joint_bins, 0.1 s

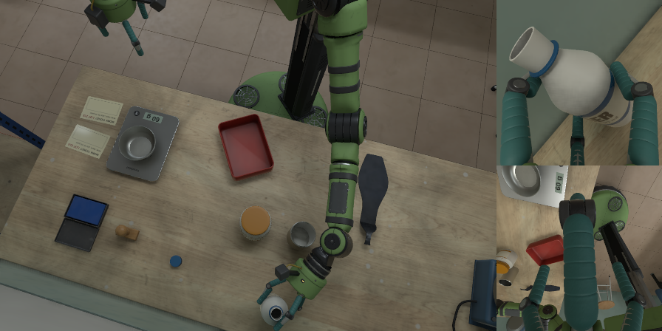R joints 106 10 -90 79 -75 95 -111, 484 12 340, 0 0 -100, 0 -100 0, 102. L joints 9 40 40 52 84 -35 103, 494 722 128, 89 33 -31, 29 -94 -16, 79. Torso joints 834. Camera 498 608 1035, -14 -26 -96, -88 48 0

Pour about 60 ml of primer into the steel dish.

128 128 128 128 128 128 128 255 128 128 128 127 128 128 128 178 128
